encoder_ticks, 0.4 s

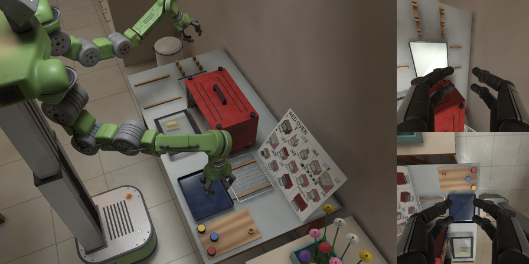R joints 37 12 80 16 128 138 -89, 492 -495 346, 0 -1 -100, -100 0 0, 38, tips 19 -27 146, 18 27 147, -18 26 147, -18 -27 146. L joints 20 41 21 52 160 100 -49, 757 402 346, 53 -1 -85, 85 1 53, 34, tips 18 25 147, 18 -25 146, -18 -24 146, -18 24 147. Torso joints 840. Base. Camera 228 -1093 1442, 21 60 -77, 93 -38 -5
2473,2190,2958,2226,3505,3613,1030,38,19,-27,146,18,27,147,-18,26,147,-18,-27,146,2279,2512,2282,2637,3872,3181,1488,34,18,25,147,18,-25,146,-18,-24,146,-18,24,147,840,0,0,2048

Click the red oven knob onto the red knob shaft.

2460,2197,2950,2225,3501,3613,1042,38,19,-26,146,18,28,147,-18,26,147,-18,-26,146,2283,2540,2259,2607,3888,3153,1493,33,19,25,147,18,-25,146,-18,-24,146,-18,24,147,840,-57,-72,2047
